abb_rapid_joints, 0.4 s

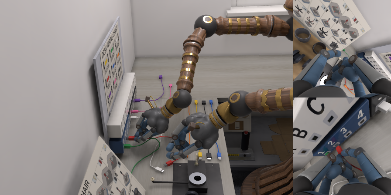R joints -7 98 -123 82 50 -60 -74, 812 227 57, 72 9 -69, -68 -8 -73, 0, tips 0 25 138, 10 0 174, 0 -25 98, -12 0 175. L joints 101 113 -101 133 46 -34 -107, 619 544 243, 77 10 -63, 63 8 78, 0, tips 0 -25 139, 17 -1 179, 0 25 98, -17 0 179. Torso joints 187. Base. Camera 508 1443 962, 17 -85 -49, -98 -17 -6
T_ROB_R: MoveAbsJ [-7.1,98.4,-123.0,82.0,49.7,-59.5,-74.1], vmax, fine, tool0;
T_ROB_R: g_MoveTo 0.0;
T_ROB_R: Set_thumb [0.0,25.0,138.1];
T_ROB_R: Set_index [9.7,-0.1,174.3];
T_ROB_R: Set_middle [0.0,-24.9,97.9];
T_ROB_R: Set_ring [-12.4,-0.2,175.1];
T_ROB_L: MoveAbsJ [100.9,113.0,-101.1,133.2,46.1,-33.6,-107.0], vmax, fine, tool0;
T_ROB_L: g_MoveTo 0.0;
T_ROB_L: Set_thumb [0.0,-24.9,138.7];
T_ROB_L: Set_index [16.9,-0.5,179.1];
T_ROB_L: Set_middle [0.0,25.4,97.7];
T_ROB_L: Set_ring [-17.1,-0.2,179.2];
Set_torso [186.8];
Set_base [0.0,0.0,0.0];

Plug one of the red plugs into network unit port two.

T_ROB_R: MoveAbsJ [-7.1,98.2,-122.9,80.8,50.3,-58.6,-75.6], vmax, fine, tool0;
T_ROB_R: Set_thumb [0.0,34.6,120.7];
T_ROB_R: Set_index [-9.0,0.5,160.5];
T_ROB_R: Set_middle [0.0,-25.0,110.1];
T_ROB_R: Set_ring [3.9,-0.7,163.9];
T_ROB_L: MoveAbsJ [100.9,113.0,-101.2,133.2,46.1,-33.6,-107.0], vmax, fine, tool0;
T_ROB_L: Set_thumb [0.0,-33.9,121.7];
T_ROB_L: Set_index [16.8,-0.4,179.1];
T_ROB_L: Set_middle [0.0,25.1,111.1];
T_ROB_L: Set_ring [-17.0,-0.1,179.2];
Set_base [0.2,0.1,0.0];
